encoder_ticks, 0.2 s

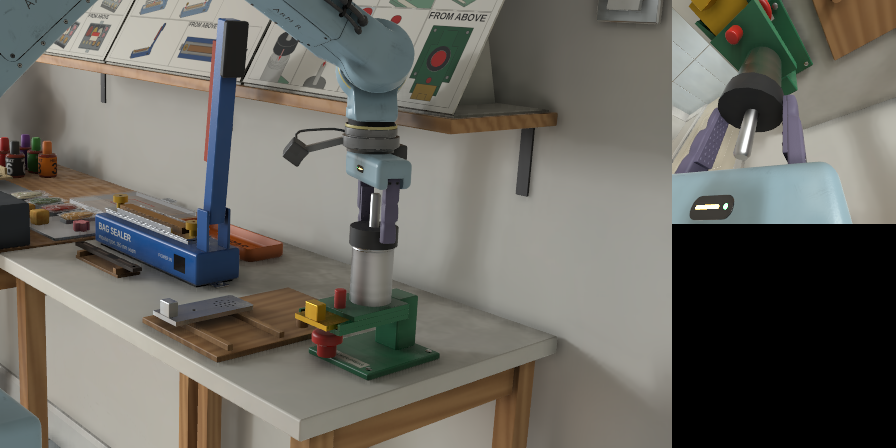R joints -14 45 -25 83 2 66 -13, 650 -12 169, 1 -1 -100, 36 93 -1, 58. Torso joints 515. Base. Camera -140 -811 425, 66 72 -23, 74 -67 5
1893,2558,1767,2994,2074,2796,1905,58,515,0,0,2048

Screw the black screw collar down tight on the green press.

1880,2572,1734,2981,2104,2813,2014,50,515,0,0,2048
